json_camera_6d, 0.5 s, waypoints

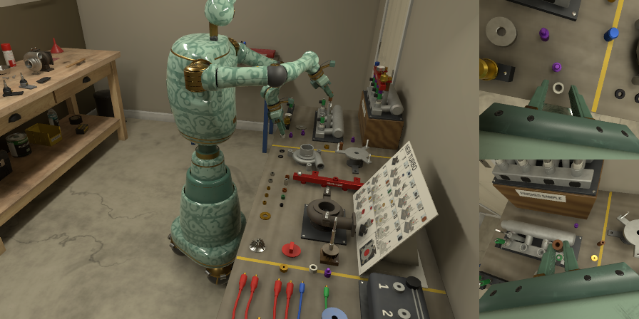R 438 -318 1773, 59 63 51, 22 48 -85, 16. L 222 -151 1868, 36 84 40, -20 49 -85, 40. Base. Camera 851, 0 -86 -50
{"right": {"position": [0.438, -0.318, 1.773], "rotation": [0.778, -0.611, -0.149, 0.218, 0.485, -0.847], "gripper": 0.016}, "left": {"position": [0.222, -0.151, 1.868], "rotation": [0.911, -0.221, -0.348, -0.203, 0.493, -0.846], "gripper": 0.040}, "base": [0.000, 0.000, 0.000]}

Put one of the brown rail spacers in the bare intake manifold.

{"right": {"position": [0.461, -0.322, 1.826], "rotation": [0.754, -0.649, -0.098, 0.301, 0.475, -0.827], "gripper": 0.000}, "left": {"position": [0.221, -0.151, 1.868], "rotation": [0.911, -0.221, -0.348, -0.204, 0.492, -0.846], "gripper": 0.040}, "base": [0.000, 0.000, 0.000]}
